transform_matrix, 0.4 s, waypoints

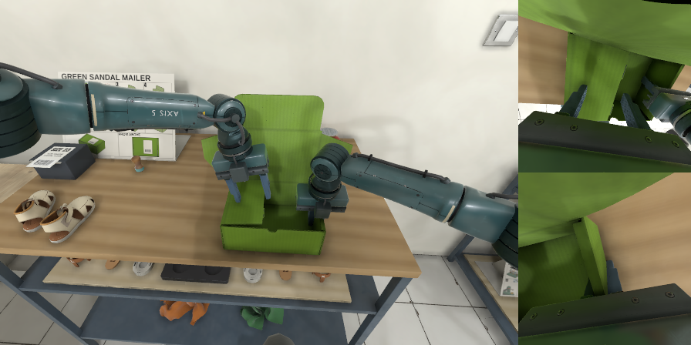R 535 -108 18, 14 -1 -99, 0 -100 1, 9. L 522 52 113, 1 -23 -97, 1 -97 23, 62. Base. Head 4 38. Camera 114 6 495, 79 6 -61, 7 -100 0
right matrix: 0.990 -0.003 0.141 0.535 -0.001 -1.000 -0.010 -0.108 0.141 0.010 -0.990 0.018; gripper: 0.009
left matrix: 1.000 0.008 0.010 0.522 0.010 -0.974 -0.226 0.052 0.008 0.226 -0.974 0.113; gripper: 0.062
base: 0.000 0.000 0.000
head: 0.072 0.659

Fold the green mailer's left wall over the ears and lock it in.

right matrix: 0.990 -0.002 0.142 0.535 0.001 -1.000 -0.025 -0.106 0.142 0.025 -0.990 0.012; gripper: 0.000
left matrix: 1.000 0.003 0.005 0.524 0.005 -0.962 -0.273 0.060 0.004 0.273 -0.962 0.107; gripper: 0.008
head: 0.070 0.659
